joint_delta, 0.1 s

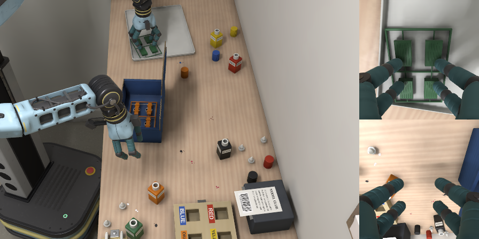R joints 56 38 -75 89 56 -73 -55, 528 -154 961, 20 6 -98, -28 96 0, 41, tips 18 -28 131, 19 29 132, -19 28 131, -19 -28 131. L joints -4 65 -29 97 57 -63 -119, 343 406 848, 0 0 -100, 76 65 0, 42, tips 19 28 131, 19 -30 131, -19 -30 131, -19 28 131. Torso joints 863. Base. Camera 869 -771 1903, -20 61 -77, 95 31 0

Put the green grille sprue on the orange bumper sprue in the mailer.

R500500500501500500500501t500500500i500500500m500500500r500500500 L490530514535519490515485t500487497i500519495m500519495r500481494 B500500500
